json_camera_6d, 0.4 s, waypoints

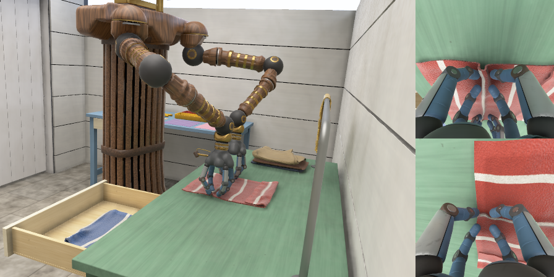R 34 224 1393, -13 99 6, 89 9 45, 41, tips 0 -31 177, 29 0 177, -1 30 176, -28 0 177. L 110 182 1600, -13 99 5, 89 9 45, 36, tips 0 30 177, 28 0 176, 0 -26 176, -26 0 177. Base. Camera 1343, 7 -97 -22
{"right": {"position": [0.034, 0.224, 1.393], "rotation": [-0.436, -0.110, 0.893, 0.891, 0.086, 0.445], "gripper": 0.041, "thumb": [0.000, -0.031, 0.177], "index": [0.029, 0.000, 0.177], "middle": [-0.001, 0.030, 0.176], "ring": [-0.028, 0.000, 0.177]}, "left": {"position": [0.110, 0.182, 1.600], "rotation": [-0.438, -0.103, 0.893, 0.890, 0.089, 0.447], "gripper": 0.036, "thumb": [0.000, 0.030, 0.177], "index": [0.028, 0.000, 0.176], "middle": [0.000, -0.026, 0.176], "ring": [-0.026, 0.000, 0.177]}, "base": [0.000, 0.000, 0.000]}

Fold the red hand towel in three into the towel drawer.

{"right": {"position": [0.035, 0.225, 1.395], "rotation": [-0.436, -0.110, 0.893, 0.891, 0.087, 0.445], "gripper": 0.040, "thumb": [0.000, -0.030, 0.177], "index": [0.029, 0.000, 0.177], "middle": [0.000, 0.030, 0.176], "ring": [-0.027, 0.000, 0.176]}, "left": {"position": [0.110, 0.183, 1.602], "rotation": [-0.438, -0.104, 0.893, 0.890, 0.091, 0.447], "gripper": 0.033, "thumb": [0.000, 0.028, 0.177], "index": [0.026, 0.000, 0.176], "middle": [0.000, -0.023, 0.176], "ring": [-0.025, 0.000, 0.177]}, "base": [0.000, 0.000, 0.000]}
